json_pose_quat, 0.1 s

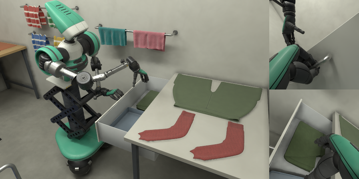R 554 142 260, -2 -9 -100, 21 97 -9, 96, tips 15 -12 123, 21 106 124, 4 106 125, -13 107 122, -28 104 102. L 424 81 104, 83 -1 -56, -56 1 -83, 0, tips 15 -43 122, 21 -51 125, 3 -45 123, -12 -49 122, -28 -57 110. Base. Camera 1174 -1045 976, -42 76 -50, 88 47 -4
{"right": {"position": [0.554, 0.142, 0.260], "rotation": [0.006, -0.107, -0.993, 0.043], "gripper": 0.096, "thumb": [0.015, -0.012, 0.123], "index": [0.021, 0.106, 0.124], "middle": [0.004, 0.106, 0.125], "ring": [-0.013, 0.107, 0.122], "little": [-0.028, 0.104, 0.102]}, "left": {"position": [0.424, 0.081, 0.104], "rotation": [0.330, -0.621, 0.629, -0.331], "gripper": 0.000, "thumb": [0.015, -0.043, 0.122], "index": [0.021, -0.051, 0.125], "middle": [0.003, -0.045, 0.123], "ring": [-0.012, -0.049, 0.122], "little": [-0.028, -0.057, 0.110]}, "base": [0.000, 0.000, 0.000]}

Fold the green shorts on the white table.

{"right": {"position": [0.552, 0.142, 0.262], "rotation": [0.004, -0.107, -0.993, 0.043]}, "left": {"position": [0.425, 0.079, 0.108], "rotation": [0.330, -0.625, 0.624, -0.334], "thumb": [0.021, -0.080, 0.099], "index": [0.019, -0.026, 0.112], "middle": [0.005, -0.038, 0.118], "ring": [-0.011, -0.042, 0.119], "little": [-0.027, -0.052, 0.109]}}
